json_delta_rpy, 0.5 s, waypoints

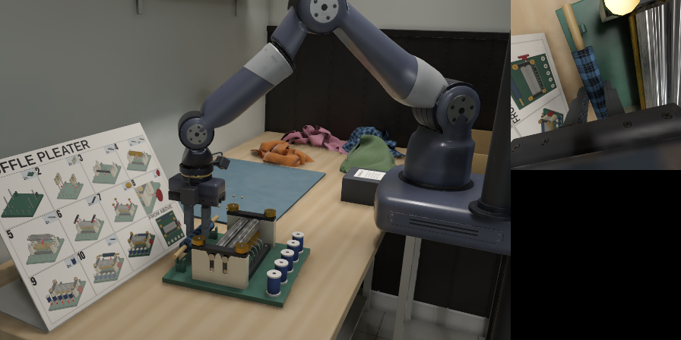R 503 321 67, 0 0 -100, -99 -10 0, 25. Base. Camera 5 1119 510, 40 -87 -31, -91 -42 2

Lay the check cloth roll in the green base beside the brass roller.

{"arm": {"position": {"x": 0.0, "y": -1.1, "z": -9.6}, "rotation": {"roll": 0.3, "pitch": -0.3, "yaw": 0.0}, "grip": 0.00}, "base": {"forward": 0.0, "left": -0.2, "turn_left": 0.0}}
